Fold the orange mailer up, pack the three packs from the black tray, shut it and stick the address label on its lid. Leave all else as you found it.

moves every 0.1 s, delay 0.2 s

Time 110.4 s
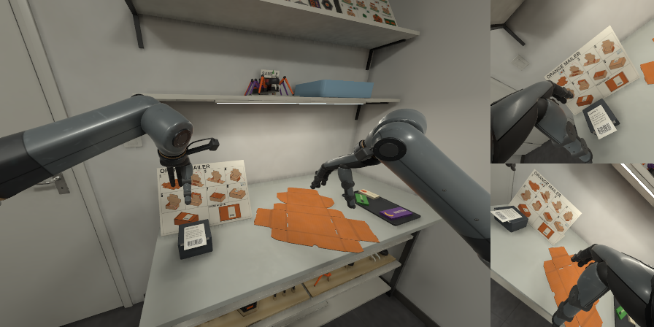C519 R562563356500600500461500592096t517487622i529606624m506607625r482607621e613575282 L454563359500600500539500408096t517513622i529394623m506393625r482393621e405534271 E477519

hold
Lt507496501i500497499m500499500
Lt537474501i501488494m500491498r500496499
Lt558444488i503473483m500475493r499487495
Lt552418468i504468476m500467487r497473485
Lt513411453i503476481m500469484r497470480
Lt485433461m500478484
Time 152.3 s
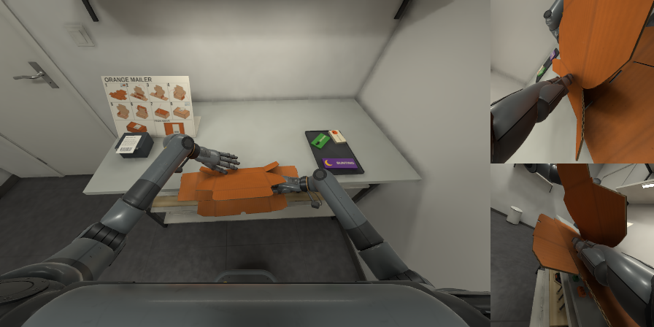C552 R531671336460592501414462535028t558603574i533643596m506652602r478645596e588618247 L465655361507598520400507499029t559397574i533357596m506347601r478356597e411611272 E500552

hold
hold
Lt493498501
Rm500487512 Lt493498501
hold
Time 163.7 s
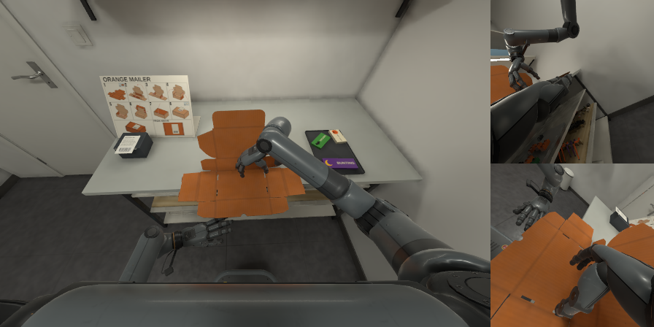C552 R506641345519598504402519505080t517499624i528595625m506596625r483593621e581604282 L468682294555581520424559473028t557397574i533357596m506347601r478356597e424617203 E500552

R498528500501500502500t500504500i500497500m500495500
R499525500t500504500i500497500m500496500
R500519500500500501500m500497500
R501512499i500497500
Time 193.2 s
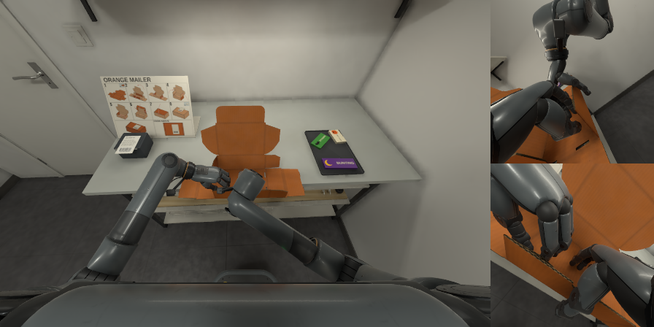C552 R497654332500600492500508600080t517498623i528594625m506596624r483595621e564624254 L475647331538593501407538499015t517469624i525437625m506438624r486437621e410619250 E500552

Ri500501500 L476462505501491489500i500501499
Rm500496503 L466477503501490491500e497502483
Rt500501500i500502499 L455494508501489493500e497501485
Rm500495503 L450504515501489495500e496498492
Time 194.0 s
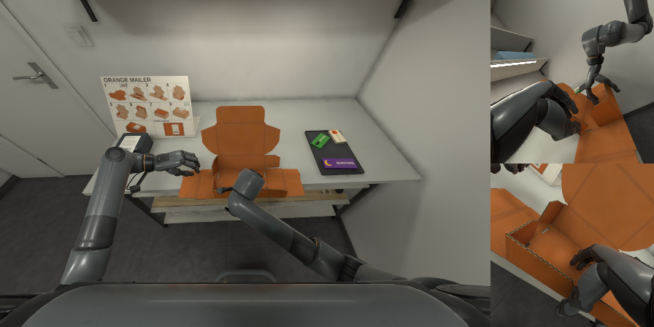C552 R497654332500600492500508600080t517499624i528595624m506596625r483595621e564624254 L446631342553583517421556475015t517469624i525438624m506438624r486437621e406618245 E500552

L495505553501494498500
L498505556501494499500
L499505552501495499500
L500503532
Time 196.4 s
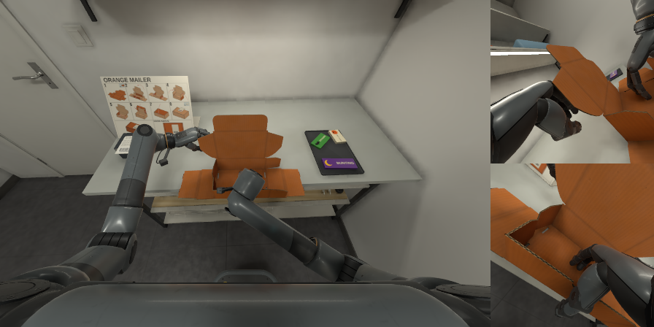C552 R497654332500600492500508600080t517499624i528595625m506596624r483595621e564624254 L458629372556579526428561467015t517469624i525438624m506438624r486437621e416615269 E500552

L500500494
L500502500
hold
hold
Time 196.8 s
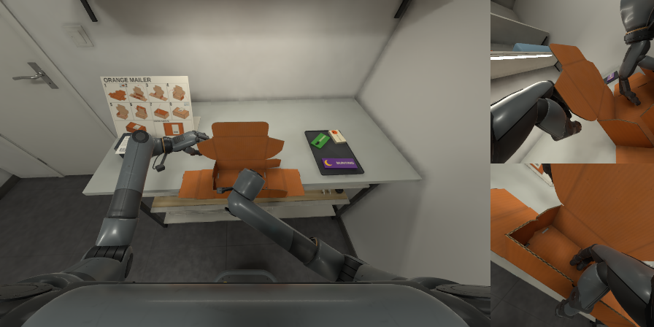C552 R497654332500600492500508600080t517499624i528595624m506596625r483595621e563624255 L458628366556579526428562468015t517469624i525438624m506438624r486437621e415617262 E500552

Rm500494502
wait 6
Rt500501500
hold
hold
Rm500494502
Rm500494501
hold
hold
Rt500499500
hold
hold
L500501502
L500502505
L500503509
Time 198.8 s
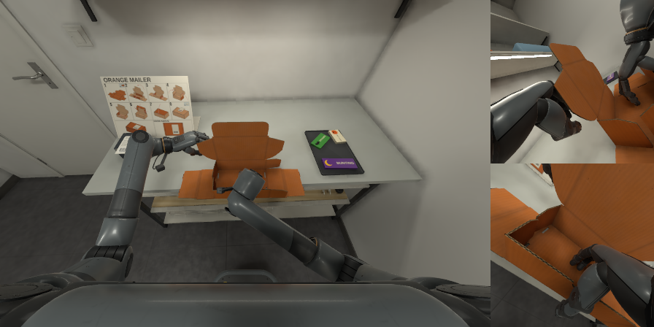C552 R497654332500600492500508600081t517498624i528595624m506595624r483595621e563624254 L458629366556579525428562468015t517469624i525438624m506438624r486437621e415617262 E500552

Rm500493503 L499503511
Rt501501500 L499503511
L500503511
L500503511
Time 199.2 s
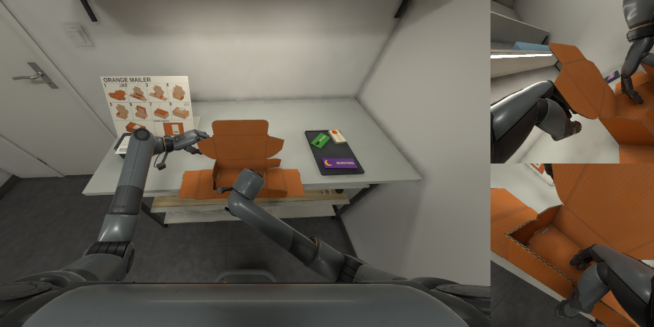C552 R497654332500600491500509600081t517498624i528595624m506595624r483595621e563624254 L458629369556579525428562468015t517469624i525438624m506438624r486437621e415616265 E500552

L500503511
L500504510
Rt499500500 L500503510
L499503511
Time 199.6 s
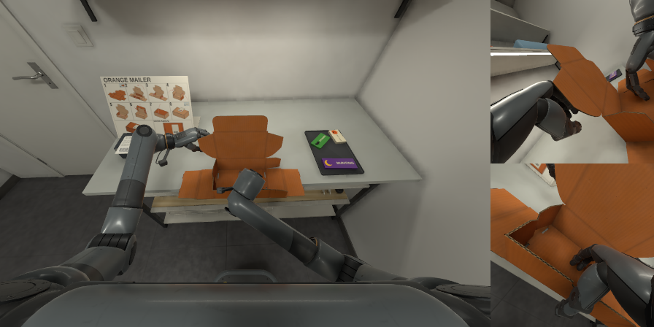C552 R497654332500600492500508600080t518499624i528595624m506595624r483595621e563624254 L458630373556579525428562468015t517469624i525438624m506438624r486437621e416615269 E500552

L499504511
L500503510
L500502506
L500501503
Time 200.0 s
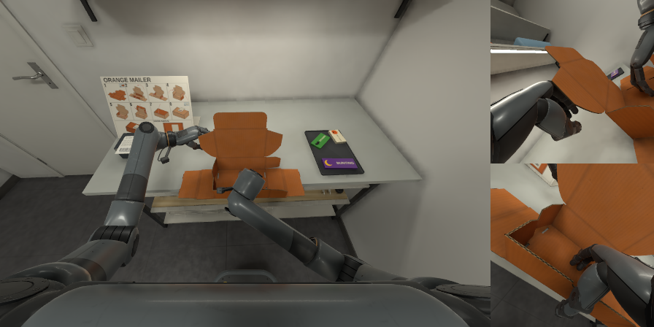C552 R497654332500600492500508600080t517499623i528595624m506595624r483595621e564624254 L457631377556579525428562468015t517469624i525438624m506438624r486437621e417613273 E500552

Rm500494502
hold
L496501500
L477502494500499500500
L458502487500498500500t500501500i500499500m500498500r500499500
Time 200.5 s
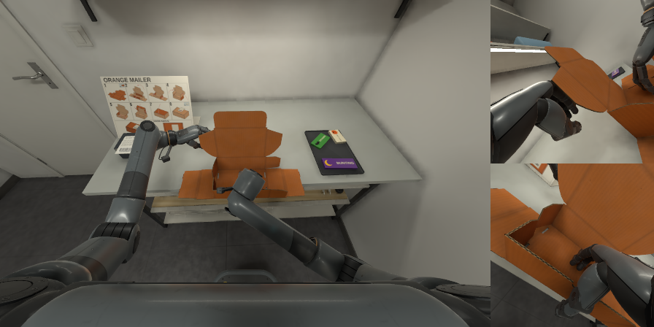C552 R497654332500600492500508600080t517499623i528595624m506595625r483595621e564624254 L458631379556579526428562468015t517469624i525438624m506438624r486437621e417612274 E500552

L457503478500498499500
L466503470501499497500t500503500i500497500m500497500r500498500
L477503461501500496500t500504500i500496500m500497500r500497500
L486504452501501496500t500503500i500497500m500498500
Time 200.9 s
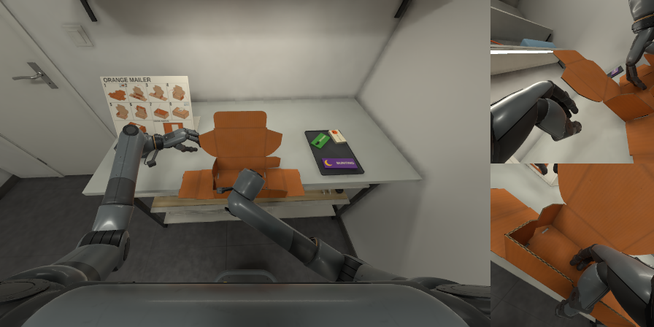C552 R497654332500600492500508600080t517499623i528595624m506595624r483595621e564624254 L444632372556578527429562466016t517469624i525437624m506437624r486436621e412613268 E500552

L492504448502502496500t500505500i500496500m500496500r500495500
L496504447502502496500t500502500i500498500m500498500r500498500
L498504446502502495500t500505500i500495500m500495500r500495500
L499504446502503494500t500502500i500498500m500498500r500498500
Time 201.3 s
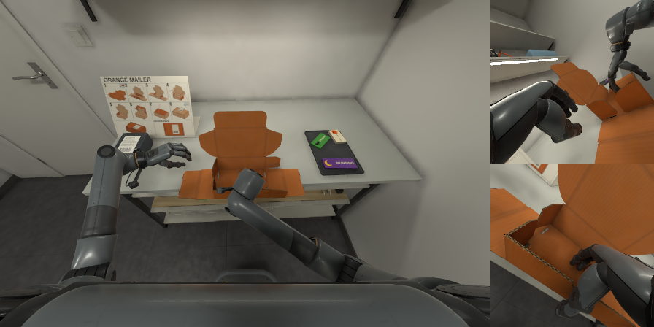C552 R497654332500600492500508600080t517499623i528595624m506595624r483595621e564624254 L436633352560574529433567469023t517473624i525433624m506434624r486433621e409618249 E500552

L501505446502503494500t500506500i501494500m500494500r499494500
L501506448502502494500t500502500i500498500m500498500r500498500
L498510454502501492500t500506500i501494500m500494500r499494500
L494517462503499491500t500502500i500499500m500498500r500499500
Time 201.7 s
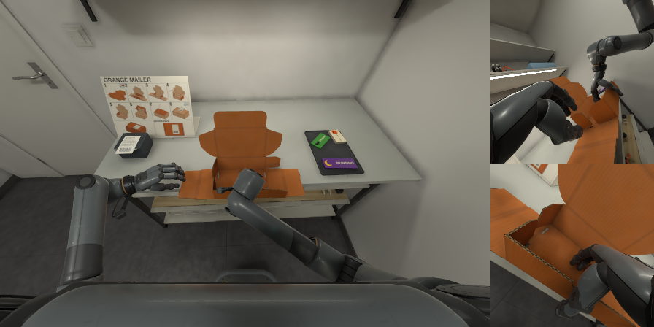C552 R497654332500600492500508600080t517499623i528595624m506595624r483595621e564624254 L436634328566569530437573473032t517477624i526429624m506429624r485429621e413621226 E500552

L490531470503496491500t500505500i500495500m500495500r500495500
L487544475504495491500t500502500i500499500m500499500r500499500
L487551481504495491500t500505500i500496500m500496500r500496500
L490554488503495492500t500502500i500498500m500498500r500498500
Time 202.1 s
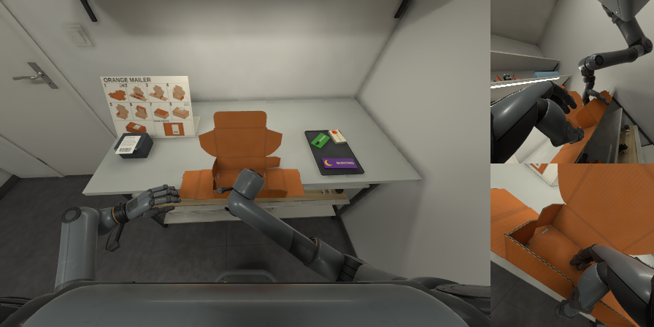C552 R497654332500600492500508600080t517499623i528595624m506595624r483595621e563624255 L433641310573559535447581475040t517481624i526425624m506424625r485425621e420620212 E500552

L494556495503496493500t500503500i500497500m500497500r500497500
L498554502502498495500
Rt500499500 L503544512501499497500
L508532522501500498500
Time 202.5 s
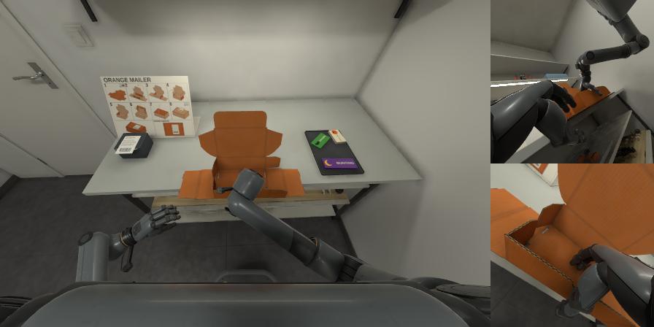C552 R497654332500600492500508600080t517499623i528595624m506595624r483595621e564624255 L429664304577546545460589477047t517485624i526421624m506421625r485421621e424622218 E500552

L515519535
L520509542
Rt500501500 L514503529
L505501510
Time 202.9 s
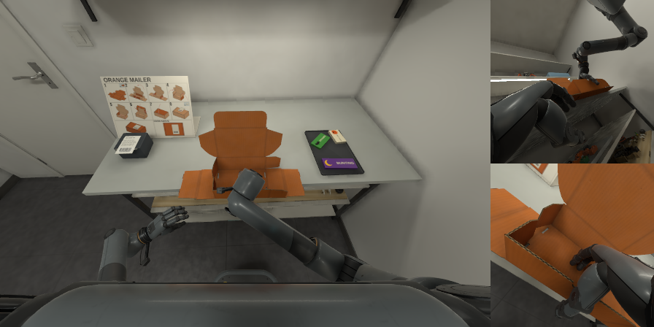C552 R497654332500600492500508600081t517498623i528595624m506595624r483595621e564624254 L432678313578541546464591479050t516486624i527420624m506420625r484420621e422624235 E500552

hold
Rt500501501
hold
L498496502499501500500t500501500i500499500r500499500
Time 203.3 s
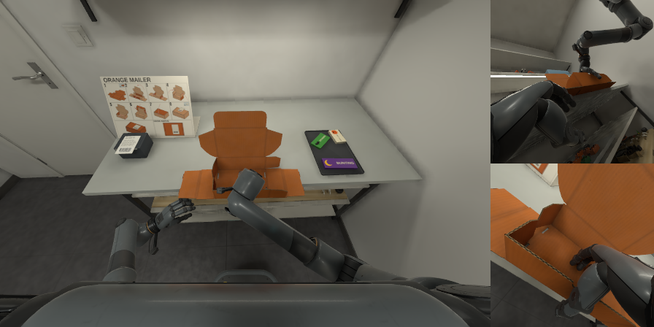C552 R497654332500600492500508600080t517498623i528595624m506595624r483595621e563624254 L436679320578542546463591479050t516486624i527420624m506420625r484420621e422624240 E500552

L494483501499504501500
L492472501499506502500m500499500
Rt500501499 L494469501498506503500e493499483
L496468503498507503500t500501500i500499500m500498500r500499500
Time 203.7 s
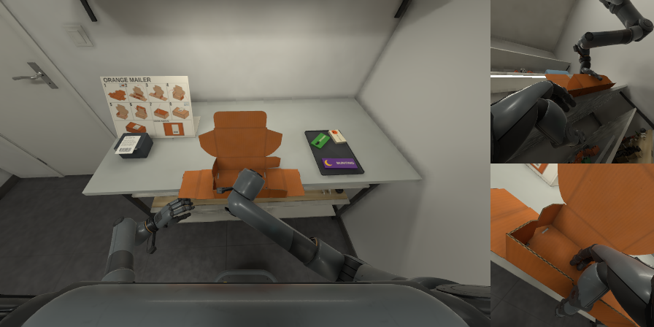C552 R497654332500600492500508600080t517498624i528595624m506595624r483595621e563624254 L435675320579543544462590479050t516487624i527420624m506420625r484420621e422624238 E500552

L499466504498508504500m500499500r500498500
L503466506498509505500t500502500i500498500m500499500r500497500
Rt499499500 L506467508498510505500
L507470512498510505500m500497500
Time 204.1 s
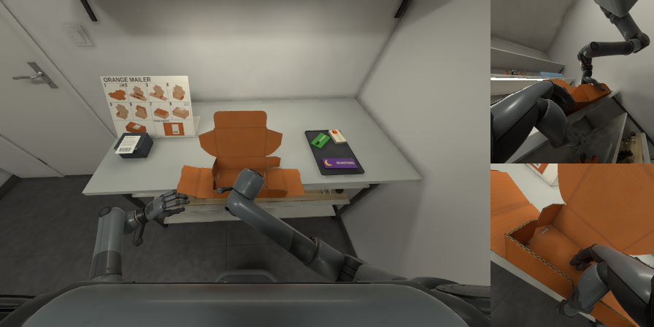C552 R497654332500600492500508600079t517499623i528595624m506595624r483595621e564624254 L434660320580549534454587481052t516487624i527419624m506419625r484419621e419623232 E500552

L507475518499509504500m500496500
L507480524499508504500t500502500i500499500m500496500
L506483531499507504500m500496500
L508484532499506504500i500498500m500496500r500499500
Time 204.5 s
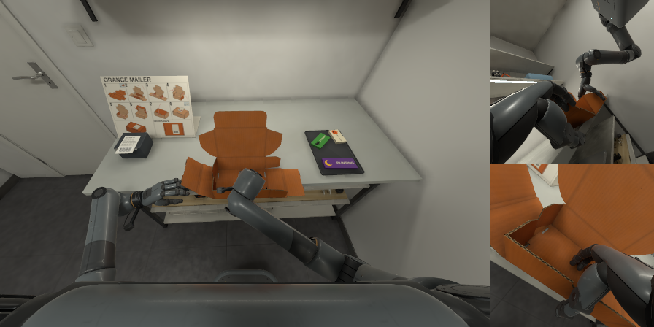C552 R497654332500600492500508600080t516498623i528595624m506595624r483595621e564624255 L437647324580556521445583487055t516489624i527418624m506418624r484417621e415622236 E500552

L512485525499506504500
L517485517499505505500m500497500r500499500
Rt500501500 L523483512499505506500r500499500
L529483509499506507500t501501499i500499500r500499500
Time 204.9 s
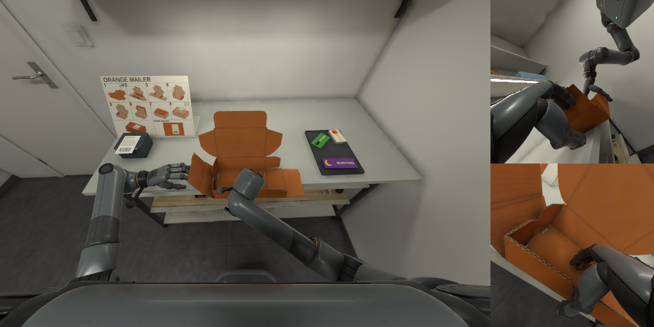C552 R497654332500600492500508600080t516498623i528595624m506595624r483595621e564624254 L441640335578562511439579492059t516490624i527416624m506415624r484416621e412620249 E500552

L532488508499505507500t501501499
L533494507499505508500t500501500
L533500505500505509500m500500501
Rt501500501 L531508504500503510500m500501500
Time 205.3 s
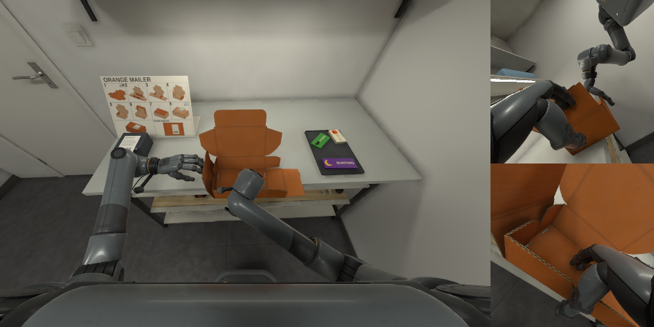C552 R497654332500600492500508600080t516499623i528595624m506595624r483595621e564624254 L451634339573569505432573495060t517491623i527416624m506414624r484415621e413619253 E500552

L526517503500501509500m500502500
Rm500494503 L519520502500500507500
L510513501499500504500
Rt500501500 Lm500499501
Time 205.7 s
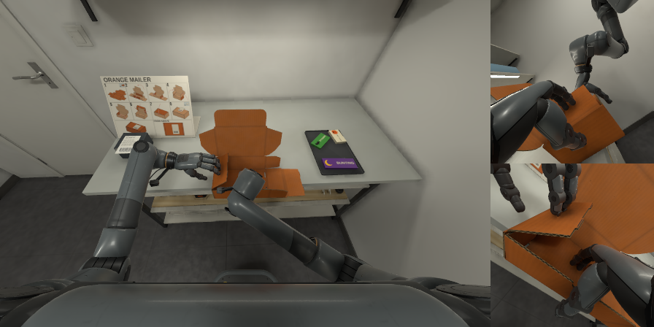C552 R497654332500600492500508600081t517498624i528595624m506596624r483595621e564624255 L465637340562579501421562500060t517492624i527415624m506415624r484415621e415619256 E500552

hold
L500503502
Rt499501500m500493502 L501504502500500502500i500501501r500503500
L504507502500500508500t501494500i500504500m500502500r501506500
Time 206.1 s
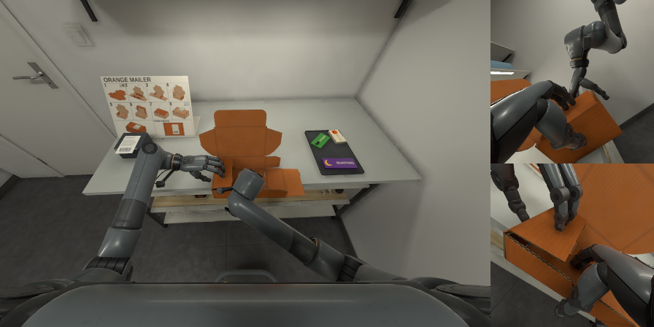C552 R497653332500600492500508600080t517498624i528595624m506596625r483595621e564624255 L468639340559581501419559499060t517492624i527415624m506415624r484415621e416620256 E500552

L505510501499500512500t501493500i500505500
Rt499500499 L505510501499500513500
Rm500493501 L503509502499500512500t500497500
L501509502499500511500
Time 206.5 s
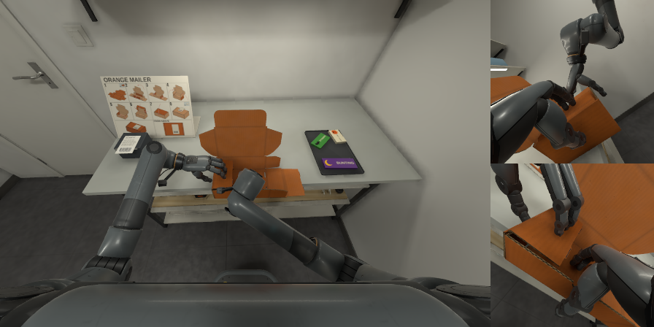C552 R497653332500600492500508600080t517499624i528595624m506596625r483595621e564624255 L469641340551586501414551499055t517488624i527418624m506415624r484420621e415619257 E500552

L500510501499500511500
Rt501500501 L500510501499500511500
L500511501499500510500
Rt501500500 Lr500501500
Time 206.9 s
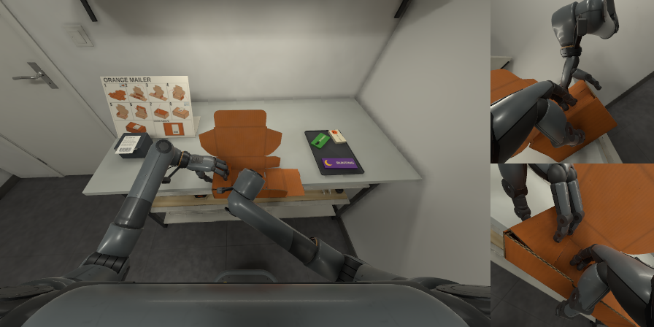C552 R497654332500600492500508600080t516499623i528595624m506596624r483595621e564624255 L470643340539592501408539499052t517485624i527418624m506416624r484420621e414618258 E500552

hold
Rm500492502 L497511501
hold
Rm500492502 Lr500501500
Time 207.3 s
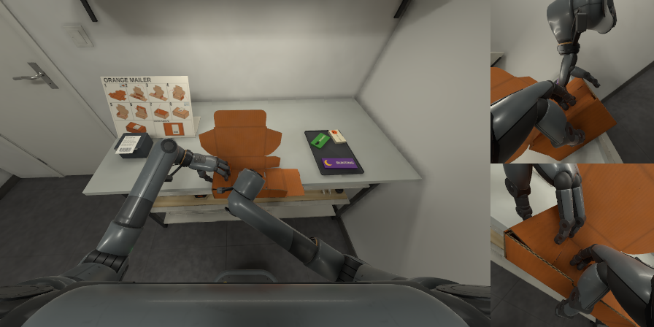C552 R497654332500600492500508600080t517499623i528595624m506596624r483595621e563624255 L470643341531595501405531500052t517485624i527417624m506415624r484420621e413618259 E500552

Rm500491502
hold
hold
Rm500491503
hold
hold
Rm500491502
hold
Rm500490502
hold
hold
hold
hold
hold
hold
hold
Rm500490501
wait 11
R500500496m500489502e500499503
R501485494494499500500e500498506
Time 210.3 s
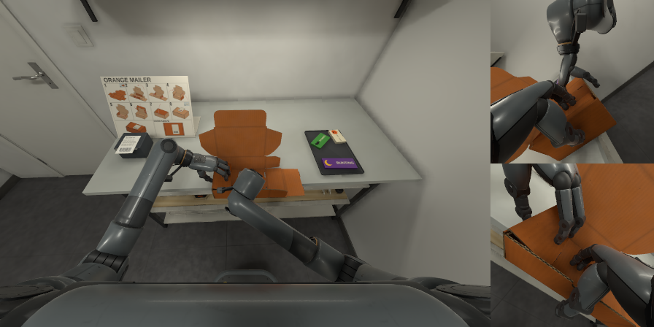C552 R497654332500600492500508600080t517499623i528595624m506595624r483595621e563624255 L470643340531595501405531500053t517485624i527417624m506415624r484419621e413618259 E500552

R504466494497497500500m500495501 Lr500501500
R506455494499494500500t500501500i500499500m500505499r500499500
R511459496501489501500m500508498 Lr500501500
R515469500503485501500t500504500i500496500m500504498r500496500
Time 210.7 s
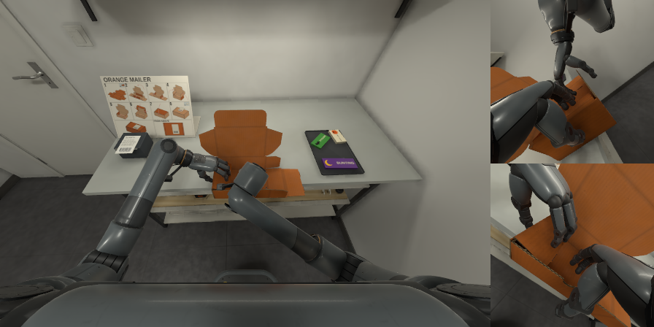C552 R498644329501599488497512599075t517499623i528595624m506585626r483595621e564623256 L470643340532595501405532500053t517485624i527417624m506415624r484419621e413618259 E500552

R519481504504481501500m500501499 Lr500501500
R520489506505478501500t500504500i500496500m500497500
R522495506505478502500t500505501i500497501m500498501r500496500
R523498506505478503500t500511501i499493501m500496500r501494500
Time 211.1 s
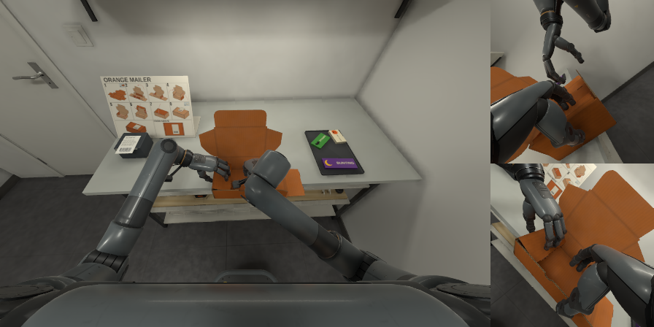C552 R504632329501600493476507597073t517502623i528592624m506591624r483592621e571622257 L470643340531595501405531500053t517485624i527417624m506415624r484419621e413618259 E500552

R525500505506479505500t500504500i500495500m500496500r500496500
R526502503508481508500t500506500i500496500m500498500r500495500
R527502502509483510500t500498500i500500499m500498500r500498500
R528502502510483510500t500503500i500495500m500495500r500495500
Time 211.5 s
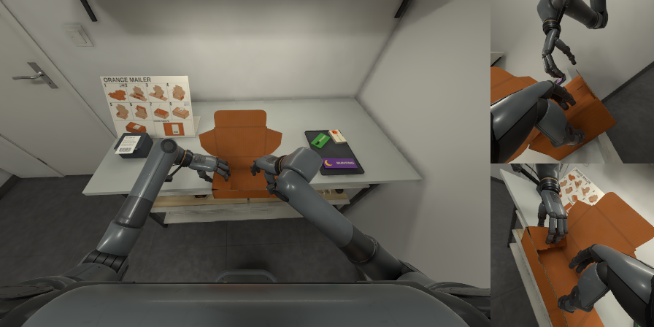C552 R514630331497600502445497584060t517510624i527585625m506587624r484587621e586617251 L470643340531595501405531500053t517485624i527417624m506415624r484419621e413618259 E500552

R529504503510482510500t500503500r500495500
R529504503509483511500i499494500m500495500r500495500
R530504504509486511500t500503500i500495500m500495500r500495500
R530504506508489511500t499504500i500495500m500495500r500495500
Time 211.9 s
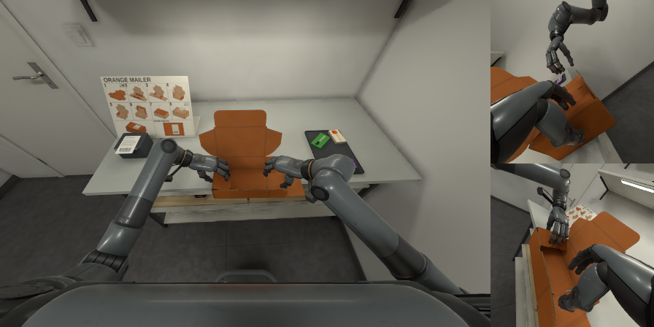C552 R527631332478596516425473561053t517512624i527581625m506582625r484581621e601609238 L470644340531595501405531500053t517485624i527417624m506415624r484419621e413618259 E500552

R532504509507494511500i500495500m500495500r500495500
R534504513507498511500t500504500i500495500m500495500r500495500
R533505516506500511500t500504500i500496500m500495500r500495500
R531506519506500511500t500504500i500496500m500495500r500495500
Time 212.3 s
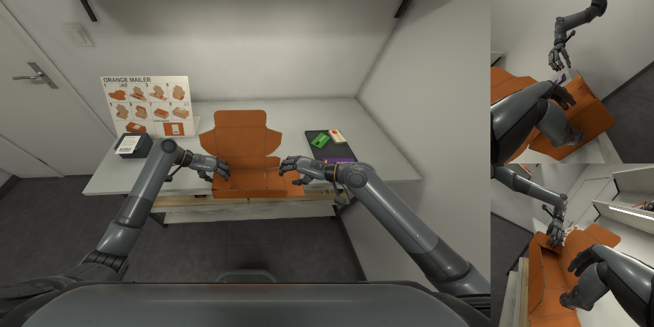C552 R539632334462590523424456547044t517515624i526575625m506577625r485576621e608601231 L470644340531595501405531500053t517485624i527417624m506415624r484419621e413618259 E500552

R524506522506500511500t500505500i500496500m500495500r500495500
R516506525506500510500t500507500i500496500m500495500r500495500
R506506533504500507500t500505500i500496500m500495500r500495500
R498505542t500505500i500496500m500495500r500495500
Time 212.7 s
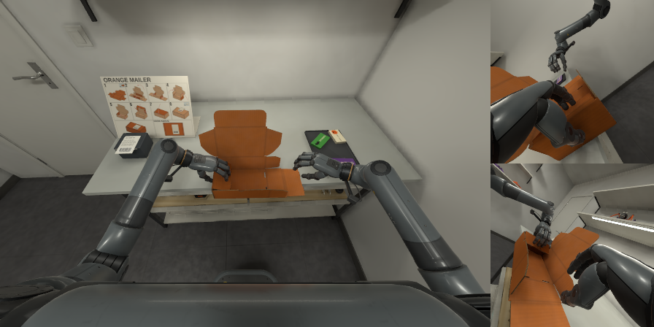C552 R553634342446578533434437541033t517521624i526570625m506570625r485569621e603606231 L470644340531595501405531500053t517485624i527417624m506415624r484419621e413618259 E500552

R492507547496500497500t500505500i500496500m500495500r500495500
R490510548492502494500t500505500i500495500m500496500
R485518544487504490500t500505500
R481524536485504487500t501508498i500496499m500497499
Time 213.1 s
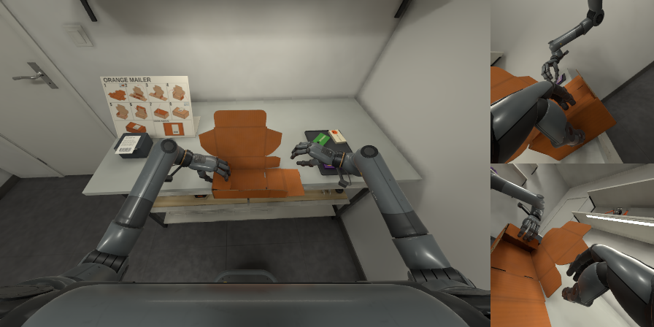C552 R552636360445577532435436541021t517527624i525565625m506564625r486563621e598610248 L470644340531595501405531500053t517485624i527417624m506415624r484419621e413618259 E500552

R487517521490503491500t500502500i500499500m500499500
hold
R500502501
R501501501500501499500
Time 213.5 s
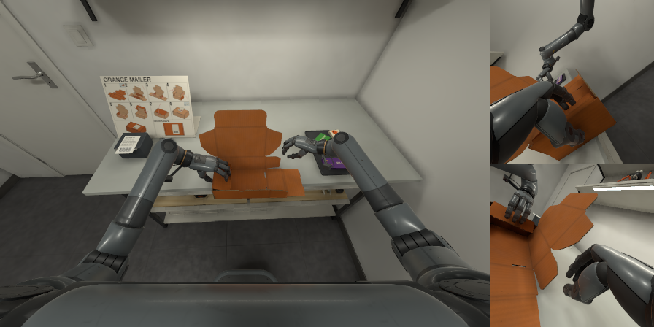C552 R547643372455587520430452553012t517533623i525561624m506561624r486562621e596605265 L470644340531595501405531500053t517485624i527417624m506414624r484419621e413618258 E500552

hold
hold
hold
hold
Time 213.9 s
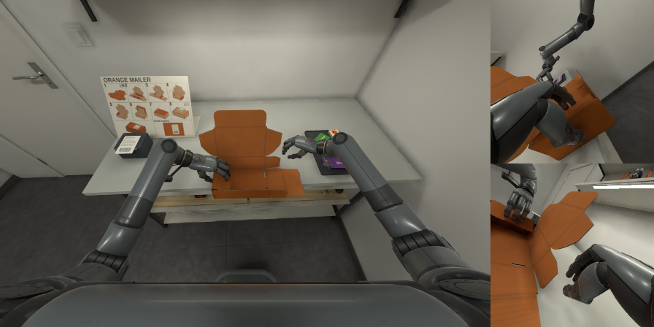C552 R547644372457588521430453554014t517531624i525562625m506562625r486562621e596605265 L470644340531595501405531500053t517485624i527417624m506414624r484419621e413618259 E500552

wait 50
R496490504505495503500
R492479507510491505500
R485479511510491506500
R479484516508492505500
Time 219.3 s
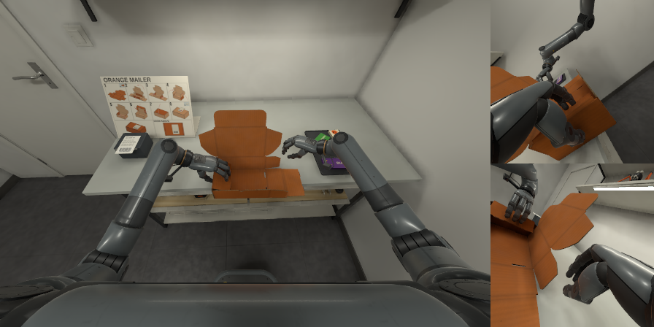C552 R546642373455586522429450550014t517531624i525562625m506562625r486562621e596605266 L470644340531595501405531500053t517485624i527417624m506414624r484419621e413618259 E500552

R470490522505493504500
R466493525502494503500 L497509501499500502500
R476497515 L497506501499500497500
R492499503500499500500 L497504501499499493500
